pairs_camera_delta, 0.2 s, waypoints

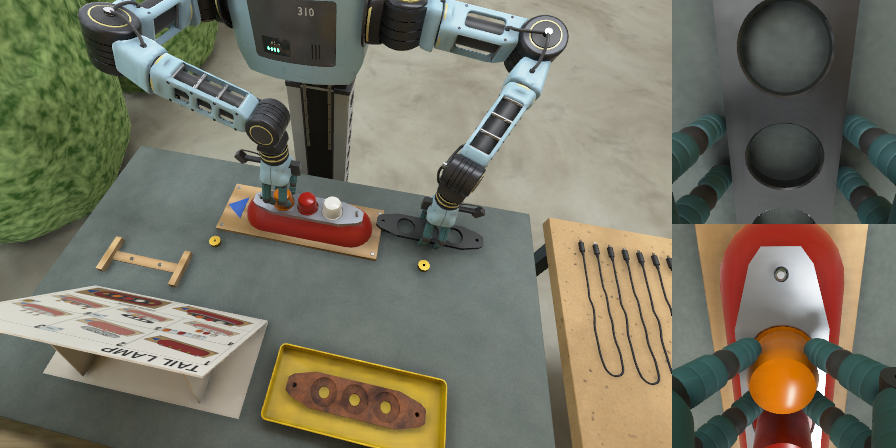R -129 -70 805, -1 53 85, 21 -83 52, 24, tips 19 -21 130, 19 20 130, -19 18 130, -19 -20 130. L 242 16 860, -6 52 85, -21 83 -52, 68, tips 18 42 131, 19 -42 131, -19 -41 131, -19 41 131. Base. Camera 1570, 1 -53 -85

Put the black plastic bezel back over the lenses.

R: position x=+0 y=+0 z=+1 grip=+6 thumb thumb_x=+0 thumb_y=-4 thumb_z=+0 index index_x=+0 index_y=+4 index_z=+0 middle middle_x=+0 middle_y=+4 middle_z=+0 ring ring_x=+0 ring_y=-4 ring_z=+0 | L: position x=+0 y=+0 z=+0 grip=-19 thumb thumb_x=+0 thumb_y=-5 thumb_z=+0 index index_x=+0 index_y=+5 index_z=+0 middle middle_x=+0 middle_y=+5 middle_z=+0 ring ring_x=+0 ring_y=-5 ring_z=+0 | base forward=+0 left=+0 turn_left=+0.0
